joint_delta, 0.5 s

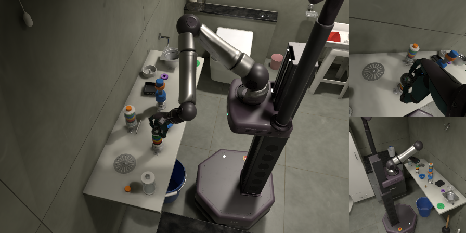R joints 17 62 66 123 67 -80 -19, 468 177 975, 23 23 -95, 72 -70 0, 24, tips 16 19 107, 17 74 108, 6 44 65, -10 41 58, -22 41 53. Torso joints 783. Base. Camera 285 961 2070, 8 -63 -77, -99 -12 0

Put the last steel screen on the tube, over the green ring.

R525503486513475516499485t499503498i500496498m500500500r500500500l500500500 B500500500
